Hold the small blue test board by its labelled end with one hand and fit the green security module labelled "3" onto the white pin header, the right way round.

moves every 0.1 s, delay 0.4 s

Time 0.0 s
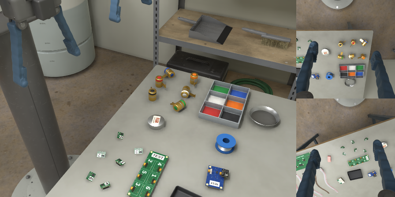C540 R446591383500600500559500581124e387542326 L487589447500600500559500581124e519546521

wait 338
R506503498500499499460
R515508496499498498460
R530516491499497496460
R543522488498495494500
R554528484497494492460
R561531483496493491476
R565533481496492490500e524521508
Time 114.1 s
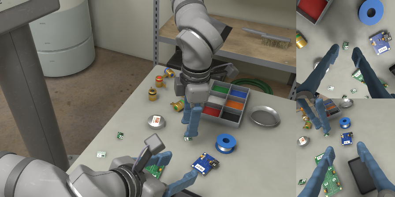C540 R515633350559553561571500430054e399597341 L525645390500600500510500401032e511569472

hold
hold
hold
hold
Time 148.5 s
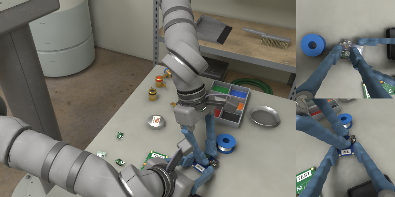C540 R530651365559552562573500431038e417598357 L535651371526594477431502428020e507574466

hold
hold
hold
hold
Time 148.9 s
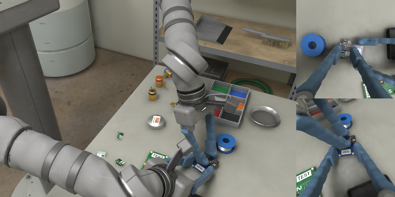C540 R530651365559552562573500431038e417598357 L535651371526594477431502428020e507574466

hold
hold
hold
hold
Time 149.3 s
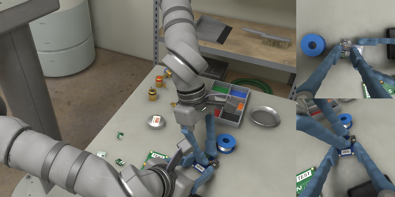C540 R530651365559552562573500431038e417598357 L535651371526594477431502428020e507574466

hold
hold
hold
hold
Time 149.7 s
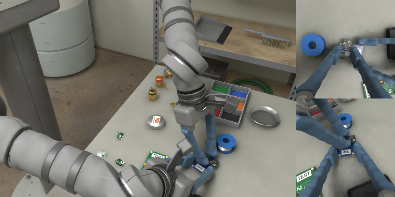C540 R530651365559552562573500431038e417598357 L535651371526594477431502428020e507574466

hold
L500510500
L500509500
L500506500
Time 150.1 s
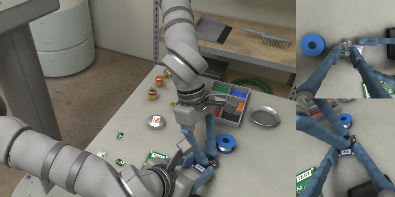C540 R530651365559552562573500431038e417598357 L535651371526594477431502428020e507574466

L500503500
L500502500
L500501500
L500500500
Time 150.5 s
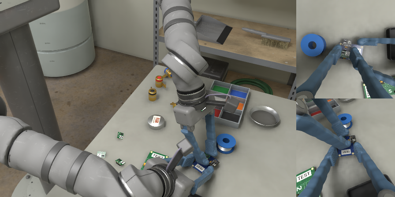C540 R530651365559552562573500431038e417598357 L535651371526594477431502428020e507574466

hold
hold
hold
hold
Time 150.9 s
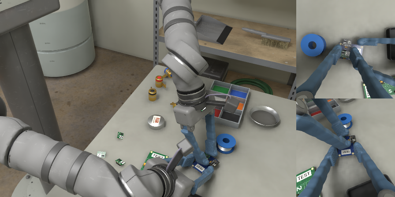C540 R530651365559552562573500431038e417598356 L535651371526594477431502428020e507574466

hold
hold
hold
hold
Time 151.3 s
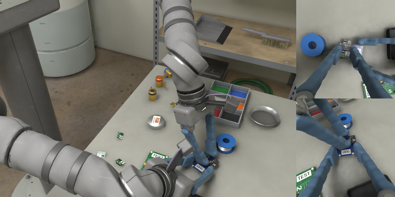C540 R530651365558552562573500431038e417598357 L535651371526594477431502428020e507574466

hold
hold
hold
hold
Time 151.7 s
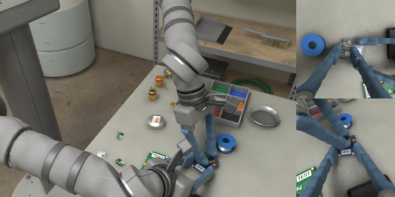C540 R530651365558552562573500431038e417598357 L535651371526594477431502428020e507574466

hold
hold
hold
hold
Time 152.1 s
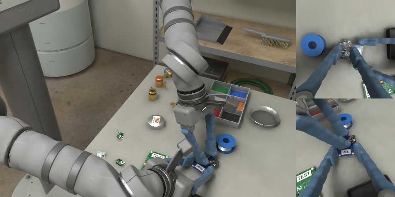C540 R530651365558552562573500431038e417598357 L535651371526594477431502428020e507574466

hold
hold
hold
hold
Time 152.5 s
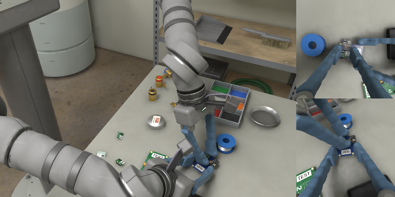C540 R530651365558552562573500431038e417598357 L535651371526594477431502428020e507574466

hold
hold
hold
hold
